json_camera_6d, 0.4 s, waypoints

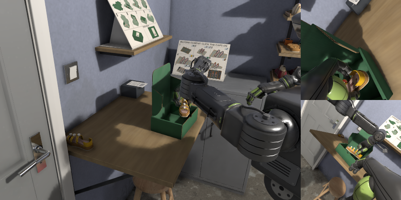R 498 27 1094, -36 85 38, -93 -35 -9, 72, tips 15 3 124, 24 90 126, 6 90 125, -10 40 66, -22 39 59. L 165 25 1174, 8 98 16, 93 -2 -35, 30, tips 15 -19 124, 23 -66 125, 6 -62 125, -10 -43 55, -22 -42 51. Base. Camera 1515, 1 -91 -41
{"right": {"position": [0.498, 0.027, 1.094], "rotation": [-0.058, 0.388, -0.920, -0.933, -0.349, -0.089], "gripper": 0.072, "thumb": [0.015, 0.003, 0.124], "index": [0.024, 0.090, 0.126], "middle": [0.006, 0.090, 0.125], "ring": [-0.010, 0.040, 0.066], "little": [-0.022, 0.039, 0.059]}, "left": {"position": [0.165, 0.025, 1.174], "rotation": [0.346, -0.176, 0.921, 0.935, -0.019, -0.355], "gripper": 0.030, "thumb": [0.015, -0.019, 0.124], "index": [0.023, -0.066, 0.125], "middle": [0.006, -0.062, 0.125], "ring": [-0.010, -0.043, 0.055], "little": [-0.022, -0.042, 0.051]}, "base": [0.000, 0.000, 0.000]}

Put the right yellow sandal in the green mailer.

{"right": {"position": [0.496, 0.027, 1.092], "rotation": [-0.060, 0.390, -0.919, -0.933, -0.349, -0.088], "gripper": 0.071, "thumb": [0.015, 0.003, 0.124], "index": [0.024, 0.091, 0.126], "middle": [0.006, 0.090, 0.125], "ring": [-0.010, 0.040, 0.067], "little": [-0.021, 0.039, 0.060]}, "left": {"position": [0.160, 0.033, 1.176], "rotation": [0.350, -0.180, 0.919, 0.934, -0.015, -0.358], "gripper": 0.016, "thumb": [0.014, -0.033, 0.122], "index": [0.023, -0.065, 0.125], "middle": [0.006, -0.050, 0.120], "ring": [-0.010, -0.043, 0.056], "little": [-0.021, -0.041, 0.052]}, "base": [0.000, -0.001, 0.000]}
